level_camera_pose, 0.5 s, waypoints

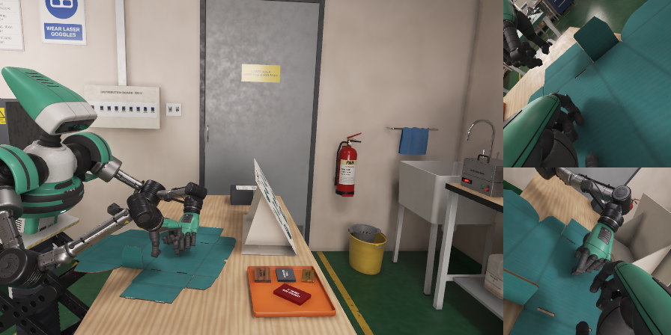R -248 471 1040, 6 98 17, 31 -18 93, 27, tips 16 18 107, 16 76 108, 6 44 74, -10 40 66, -22 39 60. L -223 547 1192, 0 100 -4, 17 3 99, 27, tips 16 -18 106, 16 -76 107, 6 -44 75, -10 -40 66, -22 -39 59. Base. Camera 546, 1 20 98, 100 -3 0
R438618510506598517531482593027t500500500i500500500m500500500r500500500l500500500 L444637548500600496517503599027t500500500i500500500m500500500r500500500l500500500 B500500500

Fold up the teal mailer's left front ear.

R463627493509598516544482588027t499500500l500500501 L444641548498600495517505598030t501502502
